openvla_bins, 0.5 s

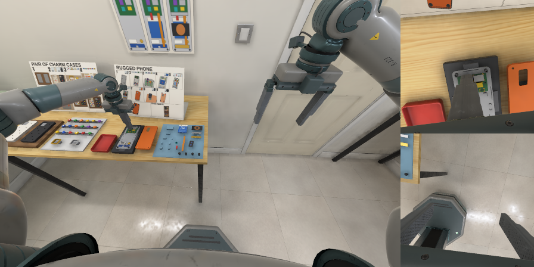R 255 -44 434, 0 66 75, 100 4 -3, 128. L -401 -41 759, 0 67 75, 100 3 -3, 0. Base. Camera 1384, 0 -66 -75

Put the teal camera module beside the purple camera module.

128 128 128 128 128 128 255 184 128 99 128 103 99 44 128 128 128
